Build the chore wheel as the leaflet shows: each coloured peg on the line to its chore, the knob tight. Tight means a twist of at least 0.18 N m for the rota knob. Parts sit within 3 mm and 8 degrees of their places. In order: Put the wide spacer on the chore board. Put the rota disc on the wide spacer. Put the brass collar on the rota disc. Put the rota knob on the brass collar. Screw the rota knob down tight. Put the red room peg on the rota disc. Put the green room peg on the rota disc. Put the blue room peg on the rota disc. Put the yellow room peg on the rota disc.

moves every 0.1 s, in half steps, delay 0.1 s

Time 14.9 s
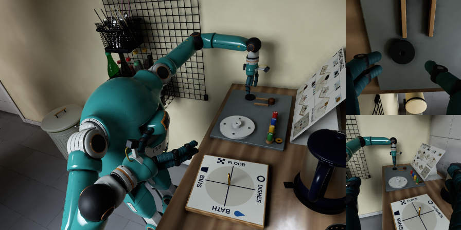C536 R483607370561508579579496439126t500425646i512574647m488574647e408666326 L578674531500600500449500414065t500542646i512459647m488459647e513616568

L501538503
L499546502
L500544500
L500536500
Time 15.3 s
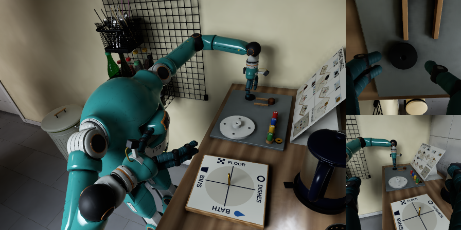C536 R483607370561508579579496439126t500425646i512574647m488574647e408666326 L578681531500600500449500414065t500542646i512459647m488459647e514618568

L500524500
L500512500
hold
hold
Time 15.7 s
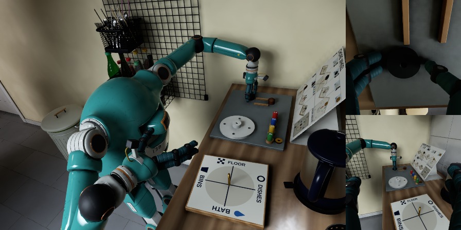C536 R483607370561508579579496439126t500425646i512574647m488574647e408666326 L578687531500600500449500414065t500542646i512459647m488459647e514620568

Lt500495500i500505500m500505500
hold
Lt500495500i500505500m500505500
Lt500495500i500505500m500505500
Lt500495500i500505500m500505500
